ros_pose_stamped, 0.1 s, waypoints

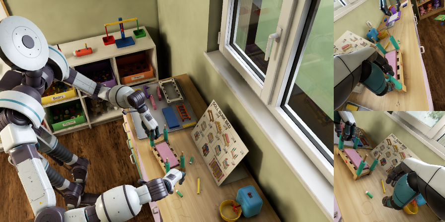R 767 -295 208, 9 14 -99, 53 83 17, 42, tips 21 27 153, 34 89 154, 9 89 154. L 605 81 136, 1 -3 -100, -76 65 -3, 16, tips 22 -38 153, 34 -74 155, 9 -74 154. Base. Camera 843 -1106 1564, -8 70 -71, 100 6 -5
right_pose: {position: {x: 0.7666, y: -0.2949, z: 0.2079}, orientation: {x: 0.282, y: 0.956, z: 0.082, w: 0.025}}
right_gripper: {position: 0.0420}
right_thumb: {thumb_x: 0.0214, thumb_y: 0.0267, thumb_z: 0.1535}
right_index: {index_x: 0.0338, index_y: 0.0889, index_z: 0.1543}
right_middle: {middle_x: 0.0090, middle_y: 0.0893, middle_z: 0.1544}
left_pose: {position: {x: 0.6053, y: 0.0811, z: 0.1363}, orientation: {x: -0.420, y: 0.907, z: -0.016, w: 0.000}}
left_gripper: {position: 0.0157}
left_thumb: {thumb_x: 0.0218, thumb_y: -0.0379, thumb_z: 0.1531}
left_index: {index_x: 0.0338, index_y: -0.0743, index_z: 0.1547}
left_middle: {middle_x: 0.0089, middle_y: -0.0737, middle_z: 0.1544}
base: {forward: 0.0000, left: 0.0000, turn_left: 0.000}

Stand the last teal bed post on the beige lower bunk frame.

right_pose: {position: {x: 0.7457, y: -0.2806, z: 0.2070}, orientation: {x: 0.190, y: 0.979, z: 0.076, w: 0.013}}
right_gripper: {position: 0.0440}
right_thumb: {thumb_x: 0.0215, thumb_y: 0.0253, thumb_z: 0.1535}
right_index: {index_x: 0.0338, index_y: 0.0899, index_z: 0.1543}
right_middle: {middle_x: 0.0090, middle_y: 0.0894, middle_z: 0.1543}
left_pose: {position: {x: 0.6053, y: 0.0812, z: 0.1350}, orientation: {x: -0.419, y: 0.908, z: -0.008, w: -0.001}}
left_gripper: {position: 0.0134}
left_thumb: {thumb_x: 0.0219, thumb_y: -0.0384, thumb_z: 0.1528}
left_index: {index_x: 0.0338, index_y: -0.0747, index_z: 0.1551}
left_middle: {middle_x: 0.0089, middle_y: -0.0741, middle_z: 0.1548}
base: {forward: -0.0001, left: -0.0006, turn_left: -0.001}
